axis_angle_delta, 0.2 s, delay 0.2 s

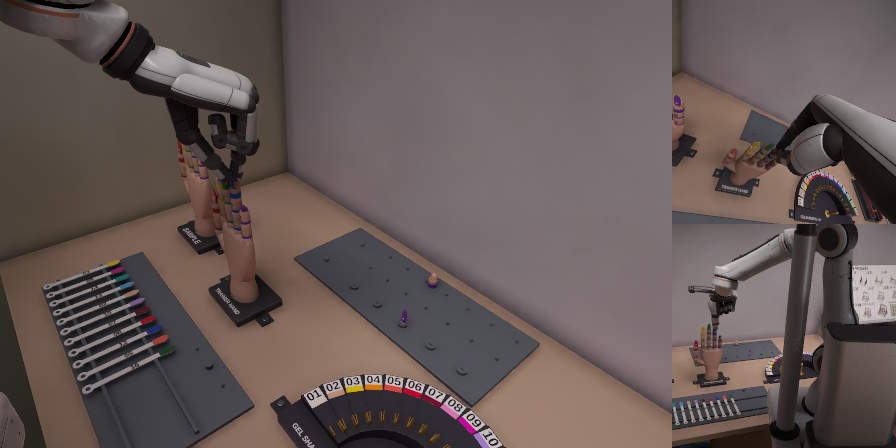R 467 383 267, 12 4 -99, 99 8 12, 0, tips 21 57 176, 23 75 178, 9 64 89, -14 61 80, -31 59 72. Base. Camera 372 -213 548, 34 77 -54, 92 -40 2

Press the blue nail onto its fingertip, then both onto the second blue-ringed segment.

position: 0.0 0.0 0.1; thumb: 0.0 -0.3 -0.1; index: 0.0 0.3 -0.1; middle: 0.0 0.0 0.0; ring: 0.0 0.0 -0.1; little: 0.1 0.0 0.0
